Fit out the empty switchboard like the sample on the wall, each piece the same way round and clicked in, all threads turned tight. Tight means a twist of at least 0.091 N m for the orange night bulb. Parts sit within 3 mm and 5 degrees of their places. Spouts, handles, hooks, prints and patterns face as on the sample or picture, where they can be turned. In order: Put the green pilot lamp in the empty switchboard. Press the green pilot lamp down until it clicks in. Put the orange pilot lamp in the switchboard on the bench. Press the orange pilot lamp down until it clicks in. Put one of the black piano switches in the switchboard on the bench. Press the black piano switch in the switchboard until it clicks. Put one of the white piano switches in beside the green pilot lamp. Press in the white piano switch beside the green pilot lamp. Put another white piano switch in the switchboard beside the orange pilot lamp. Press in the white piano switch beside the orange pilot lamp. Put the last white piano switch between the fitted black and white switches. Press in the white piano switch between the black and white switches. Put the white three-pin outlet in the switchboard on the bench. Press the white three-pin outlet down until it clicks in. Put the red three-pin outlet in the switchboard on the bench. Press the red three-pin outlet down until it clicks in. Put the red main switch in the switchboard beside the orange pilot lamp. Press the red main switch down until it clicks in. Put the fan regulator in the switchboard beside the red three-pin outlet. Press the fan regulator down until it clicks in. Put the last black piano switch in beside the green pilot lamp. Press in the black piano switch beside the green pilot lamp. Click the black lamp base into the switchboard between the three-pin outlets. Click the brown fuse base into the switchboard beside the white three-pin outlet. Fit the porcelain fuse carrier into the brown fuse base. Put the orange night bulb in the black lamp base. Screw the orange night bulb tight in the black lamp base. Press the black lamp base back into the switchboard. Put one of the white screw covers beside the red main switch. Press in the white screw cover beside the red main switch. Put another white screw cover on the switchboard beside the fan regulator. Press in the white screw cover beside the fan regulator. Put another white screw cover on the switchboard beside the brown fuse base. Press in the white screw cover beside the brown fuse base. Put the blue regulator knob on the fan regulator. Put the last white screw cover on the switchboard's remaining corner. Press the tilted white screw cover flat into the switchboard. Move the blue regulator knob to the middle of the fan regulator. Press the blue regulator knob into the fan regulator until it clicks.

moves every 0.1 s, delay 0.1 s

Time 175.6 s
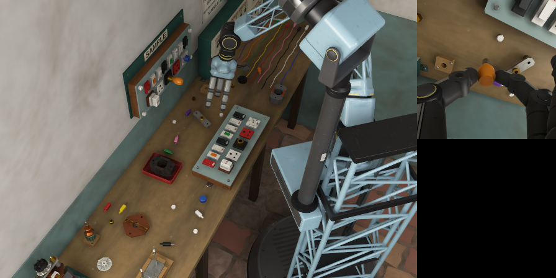C550 R518850606486599501496501400023t500476675i530600675m500522677r470598675e619712586

R526502437499495500500
R526502437
R525502437
R524504441
R522506447
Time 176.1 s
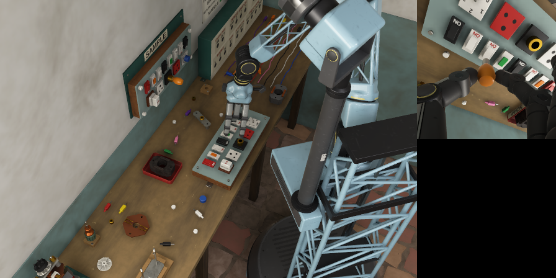C550 R531851572486599501504501400023t500476675i530600675m500522677r470598675e620698565

R516507462
R509507476
R504506489
hold
hold
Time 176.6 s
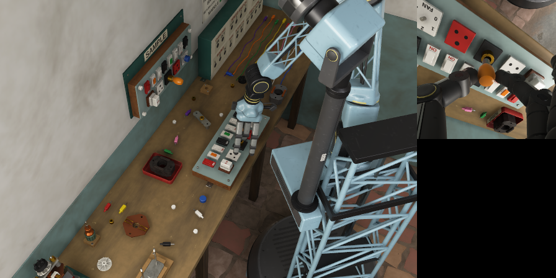C550 R536853557486599500504501400023t500476675i530600675m500522677r470598675e617694558

hold
hold
hold
hold
R499501499
hold
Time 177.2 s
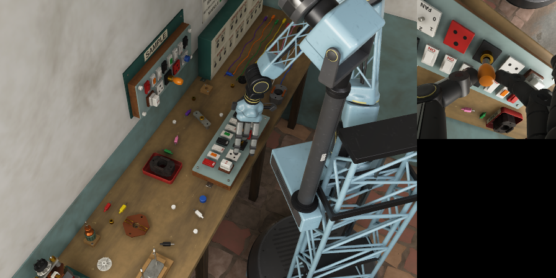C550 R536853556486599499504500400023t500476675i530600675m500522677r470598675e617695559

hold
hold
R500504500
R499507500
R499512500
R499514500
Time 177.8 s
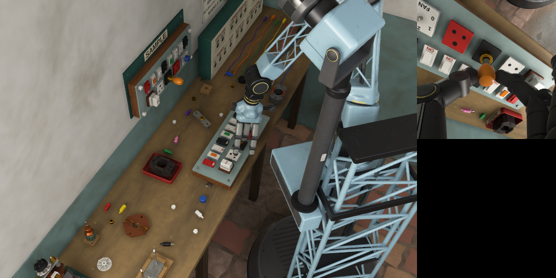C550 R536855556486599499504500400023t500476675i530600675m500522677r470598675e615695560

R500510499
hold
hold
R500503500
R500503500500502500500
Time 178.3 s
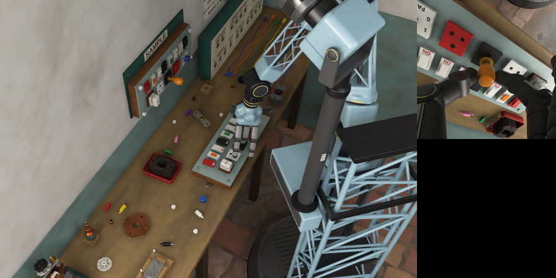C550 R536858556486599500504500400022t500476675i530600675m500521677r470598675e613696561

R500503499500512500500m500489497r500498500
R500503499500523500500t500508498m500490497
R500502499500530500500r500498501
R499502499500534500500t500507498r500498501
R499503499500535500500m500491498
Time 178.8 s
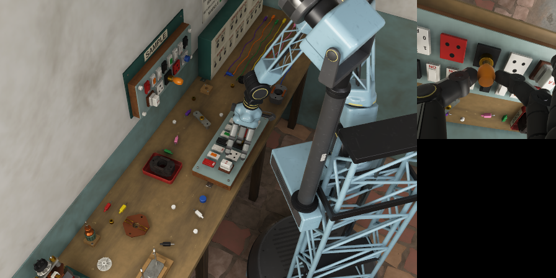C550 R536858556487599505462500408022t500476675i530600675m500521677r470596676e605692549

R499503499500535500500
R499502500500536500500
R499502500500536500500
R499502499500537500500
R499502500500540500500
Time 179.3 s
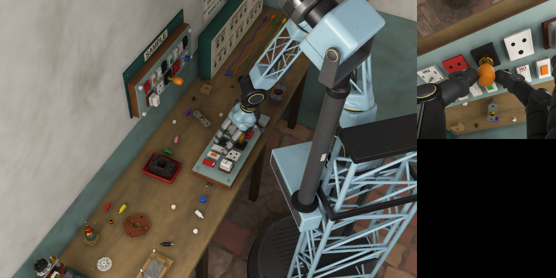C550 R536858557493599512412500452022t500475675i530600675m500521677r470595676e597690539

R499502500500542500500
R498502500500543500500
R498502500500545500500e488502499
R499502500500548500500
R499502501500551500500
